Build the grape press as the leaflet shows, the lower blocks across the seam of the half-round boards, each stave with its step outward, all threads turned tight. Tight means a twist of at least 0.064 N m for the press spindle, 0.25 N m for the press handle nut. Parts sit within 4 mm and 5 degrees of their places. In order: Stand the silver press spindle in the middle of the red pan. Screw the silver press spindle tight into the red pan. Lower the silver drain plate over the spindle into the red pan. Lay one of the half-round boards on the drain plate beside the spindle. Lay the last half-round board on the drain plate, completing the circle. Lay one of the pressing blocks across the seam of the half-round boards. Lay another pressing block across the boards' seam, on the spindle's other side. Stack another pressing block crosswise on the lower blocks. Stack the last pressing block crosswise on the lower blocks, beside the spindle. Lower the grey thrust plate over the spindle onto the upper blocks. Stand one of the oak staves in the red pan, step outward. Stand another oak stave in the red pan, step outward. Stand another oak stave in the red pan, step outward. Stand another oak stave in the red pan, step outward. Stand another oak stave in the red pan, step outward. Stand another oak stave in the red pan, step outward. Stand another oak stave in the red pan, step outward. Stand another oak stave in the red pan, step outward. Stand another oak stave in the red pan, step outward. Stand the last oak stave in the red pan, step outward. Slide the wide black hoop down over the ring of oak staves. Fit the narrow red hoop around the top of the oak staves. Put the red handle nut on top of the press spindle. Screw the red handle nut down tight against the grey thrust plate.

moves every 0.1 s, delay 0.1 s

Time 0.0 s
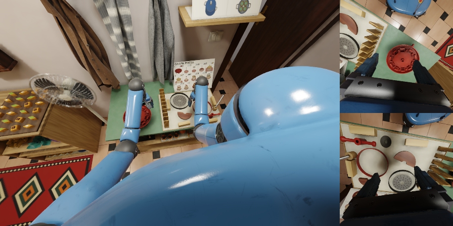C561 R556693379500600500412500453094e549649300 L463671351500600500412500453094e457635274 E472561

hold
R507498502500497500500
R518496505500493500460
R532493509500488500460
R546489513500482500460
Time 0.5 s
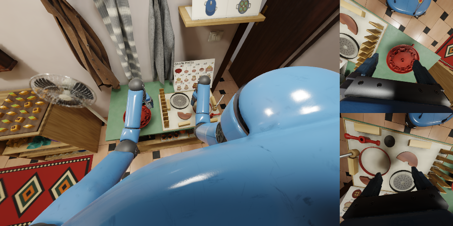C561 R559692380500600500414500448080e551649302 L463671351500600500412500453094e457635275 E472561

R555487515500478500464
R558487516500477500500
R558486516501477500500
R558486516501477499500
